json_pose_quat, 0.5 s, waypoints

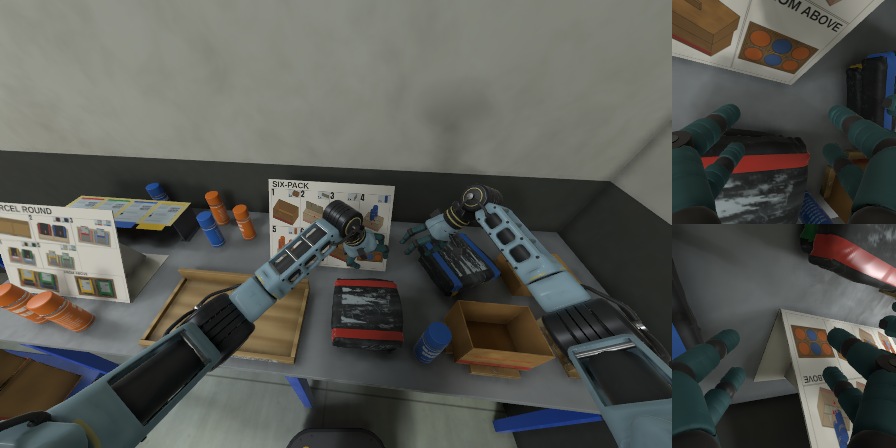R 579 -246 1006, 9 45 -89, -26 87 42, 69, tips 19 -43 131, 19 42 132, -19 42 131, -19 -42 132. L 549 -99 1004, 25 -38 -89, 11 -90 41, 70, tips 19 43 131, 19 -43 131, -19 -43 131, -19 43 131. Base. Head 0 44. Camera 138 -2 1532, 72 0 -70, 0 -100 0
{"right": {"position": [0.579, -0.246, 1.006], "rotation": [0.072, -0.120, 0.964, 0.226], "gripper": 0.069, "thumb": [0.019, -0.043, 0.131], "index": [0.019, 0.042, 0.132], "middle": [-0.019, 0.042, 0.131], "ring": [-0.019, -0.042, 0.132]}, "left": {"position": [0.549, -0.099, 1.004], "rotation": [0.203, 0.969, 0.079, 0.112], "gripper": 0.070, "thumb": [0.019, 0.043, 0.131], "index": [0.019, -0.043, 0.131], "middle": [-0.019, -0.043, 0.131], "ring": [-0.019, 0.043, 0.131]}, "base": [0.000, 0.000, 0.000], "head": [0.001, 0.767]}

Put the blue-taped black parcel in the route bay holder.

{"right": {"index": [0.019, 0.043, 0.132], "middle": [-0.019, 0.043, 0.132], "ring": [-0.019, -0.043, 0.132]}, "left": {"position": [0.548, -0.099, 1.005]}, "base": [0.006, -0.125, 0.034]}
